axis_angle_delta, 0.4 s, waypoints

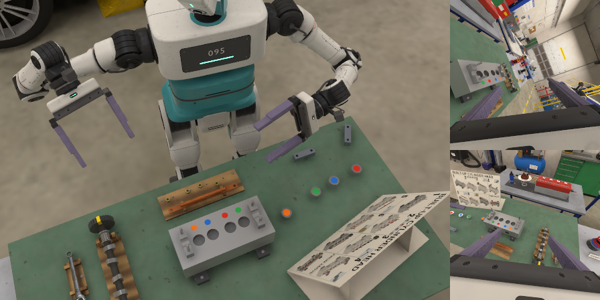R 361 -345 397, 67 29 -68, 37 -93 -4, 128. L 406 66 311, 33 -94 -14, -20 -21 96, 128. Base. Camera 1039 -197 1342, -52 12 -84, 26 96 -2

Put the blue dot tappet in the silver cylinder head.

right position: 0.0 0.0 0.0
left position: 1.7 6.3 -10.9; rotation: 0.94 -0.30 0.14 30.3
base: 0.0 0.0 0.0
